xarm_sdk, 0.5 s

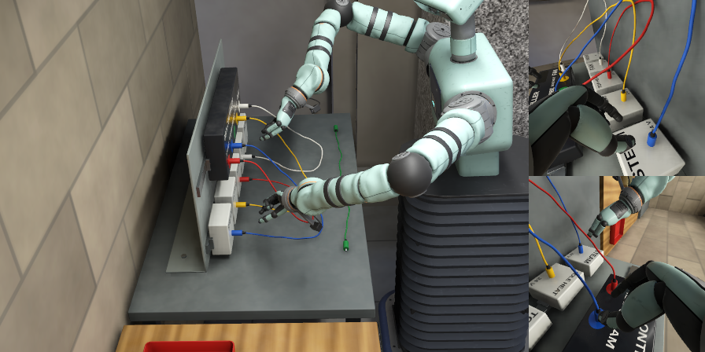R 573 68 243, 79 -5 -61, 6 100 0, 14, tips 13 20 104, 13 58 106, 5 35 60. L 576 258 106, 78 4 -62, -6 100 0, 14, tips 13 -20 104, 13 -58 105, 5 -37 62. Base. Camera 418 1623 1117, 9 -83 -54, -100 -6 -7
right.set_servo_cartesian([573.4, 67.9, 243.2, 179.7, 52.3, 176.3])
right.set_gripper_position(147)
right.move_thumb(13.2, 20.3, 104.3)
right.move_index(13.0, 58.3, 105.6)
right.move_middle(5.4, 35.5, 60.4)
left.set_servo_cartesian([576.1, 258.2, 105.8, -179.8, 51.5, -176.6])
left.set_gripper_position(150)
left.move_thumb(12.6, -20.5, 104.3)
left.move_index(13.2, -57.8, 105.1)
left.move_middle(5.5, -36.8, 62.0)
base.move(0.0, 0.0, 0.0)

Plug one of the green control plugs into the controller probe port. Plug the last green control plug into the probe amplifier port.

right.set_servo_cartesian([489.1, 21.7, 228.1, 179.6, 52.1, 164.4])
right.set_gripper_position(155)
right.move_thumb(13.5, 20.0, 104.3)
right.move_index(12.9, 58.6, 105.6)
right.move_middle(5.4, 36.1, 61.7)
left.set_servo_cartesian([491.4, 257.4, 138.7, -179.4, 51.0, -164.1])
left.set_gripper_position(147)
left.move_thumb(12.8, -20.4, 104.3)
left.move_index(13.1, -57.9, 105.0)
left.move_middle(5.5, -36.9, 61.3)
base.move(0.2, 0.0, 0.0)
